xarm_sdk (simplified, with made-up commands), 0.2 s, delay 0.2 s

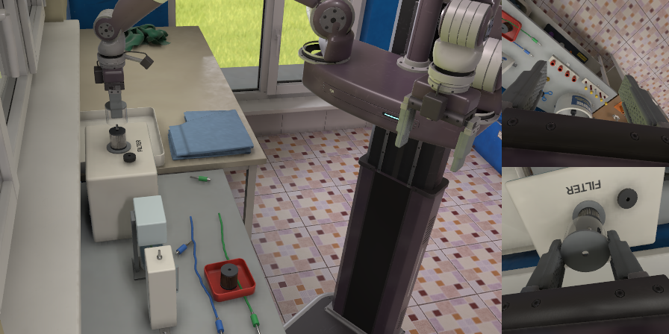R 427 -572 336, 0 -1 -100, 54 84 -1, 55. L 340 236 546, 0 0 -100, 0 100 0, 94. Base. Camera 1147 528 1019, -63 -54 -55, -68 73 6
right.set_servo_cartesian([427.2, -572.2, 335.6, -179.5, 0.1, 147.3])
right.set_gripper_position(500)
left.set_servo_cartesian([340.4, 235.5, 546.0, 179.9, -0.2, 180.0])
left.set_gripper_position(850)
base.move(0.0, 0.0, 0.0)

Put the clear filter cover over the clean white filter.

right.set_servo_cartesian([430.9, -569.1, 310.8, -179.7, 0.2, 147.3])
right.set_gripper_position(447)
left.set_servo_cartesian([339.5, 235.1, 546.3, 180.0, -0.1, 180.0])
base.move(-0.1, -0.1, 0.0)
